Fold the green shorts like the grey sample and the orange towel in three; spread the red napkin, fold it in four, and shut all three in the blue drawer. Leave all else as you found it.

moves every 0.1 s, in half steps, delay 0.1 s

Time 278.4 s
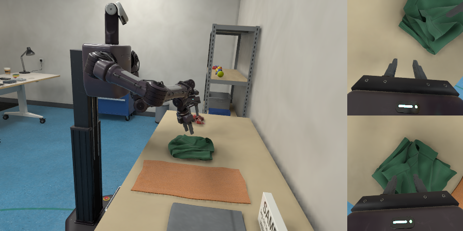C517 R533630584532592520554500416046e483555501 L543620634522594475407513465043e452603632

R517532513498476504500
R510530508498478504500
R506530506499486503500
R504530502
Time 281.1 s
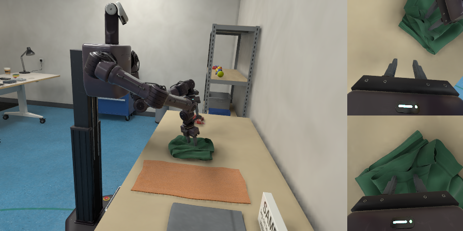C517 R539650589525594524569500428046e483561512 L543620634522594475407513465043e452603632

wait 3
R499502498
hold
hold
R497500499
R497502499500500500489
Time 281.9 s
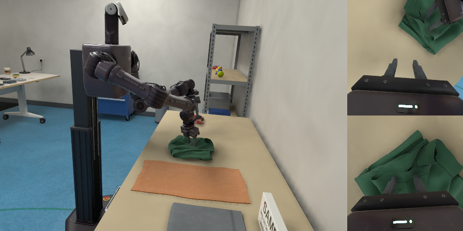C517 R539651589525594524569500428046e483561513 L543620634522594475407513465043e452603632

hold
hold
hold
R499502498
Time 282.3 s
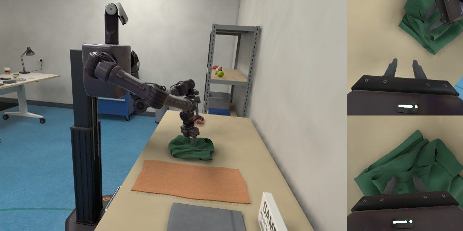C517 R539651589524594524569501428038e483561513 L543620634522594475407513465043e452603632

hold
R499500498499500498489
R499500498
R499502498500500500497
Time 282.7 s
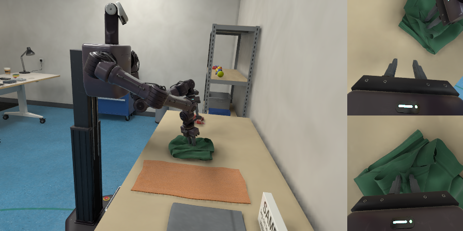C517 R539651589525594524569500428024e483561513 L543620634522594475407513465043e452603632

hold
R499500498500500500491
hold
R499500498500502500497
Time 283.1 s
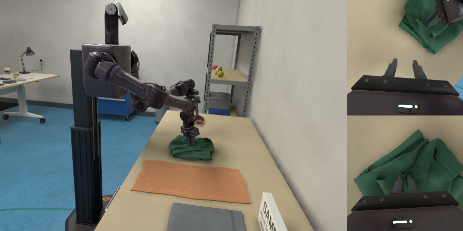C517 R539651589524594524569500428013e483561513 L543620634522594475407513465043e452603632

hold
R499502498499500498491
hold
hold
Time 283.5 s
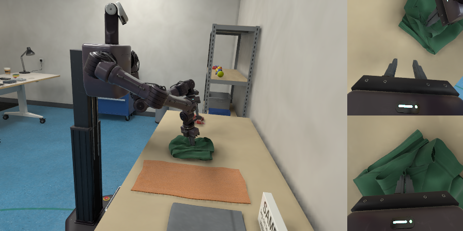C517 R540652589525594524569500427003e483561513 L543620634522594475407513465043e452603632

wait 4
R497498499
hold
hold
R496496498
R500490496
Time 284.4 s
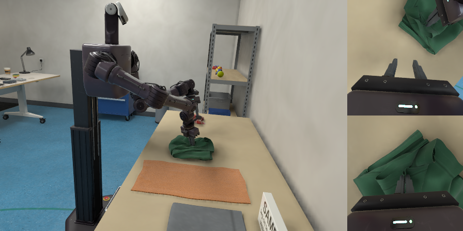C517 R539651589525594523569500427003e483561513 L543620634522594475407513465043e452603632

R503482494
R508474490
R512466486
R515460482
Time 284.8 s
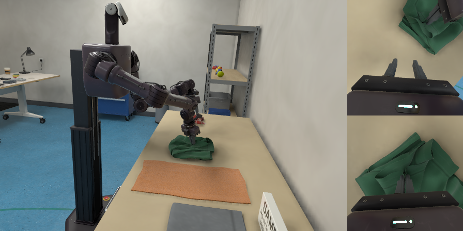C517 R541648588525594523569500427003e484560512 L543620634522594475407513465043e452603632

R514460480
R509472488
hold
hold
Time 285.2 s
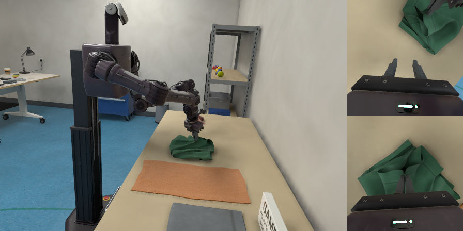C517 R544640585525594524569500427003e485556509 L543620634522594475407513465043e452603632

hold
hold
R504490491500510500500
R511482484500522500500
R512482481502526499500
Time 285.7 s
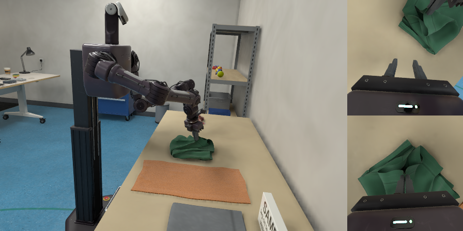C517 R544640584526594523567500425003e485556509 L543620634522594475407513465043e452603632

R512484481500526500500
R512488481500526500500
R511490484500526500500
R510492482500526500500
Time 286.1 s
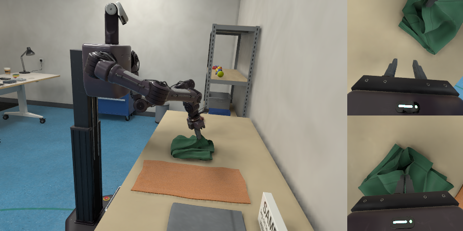C517 R548637581529594518551500414003e485556509 L543620634522594475407513465043e452603632

R512492481500526500500e502496508
R510496482500526500500e503496510
R511498484502526499500e502498508
R511500484507522500500e498506501
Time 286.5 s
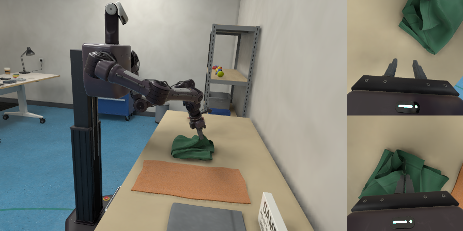C517 R551636577532594511532500405003e485556510 L543620634522594475407513465043e452603632

R511500487514518504500
R508506486517516506500
R510510485519518505500
R511514487519518505500
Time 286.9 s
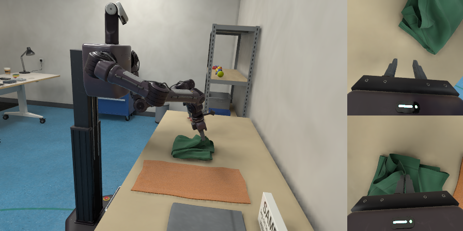C517 R553636574531594515517509402003e484558508 L543620634522594475407513465043e452603632

R510516489517516506500
R510518489517516506500
R509522488519516505500
R509524488519518505500
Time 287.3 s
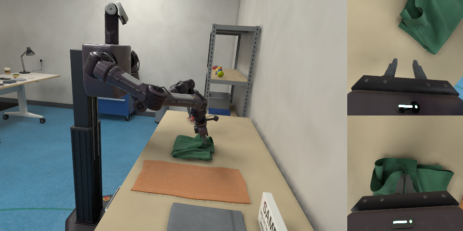C517 R556640572529593523503523403003e482561505 L543620634522594475407513465043e452603632

R507524489516516504500
R504514491510510501500
R500504496
hold
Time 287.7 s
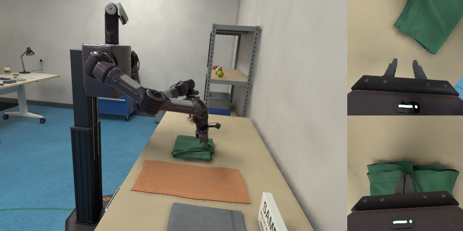C517 R558645569530590531492535406003e479565504 L543620634522594475407513465043e452603632

hold
hold
hold
R499504498507500500500
R498510497516500500500
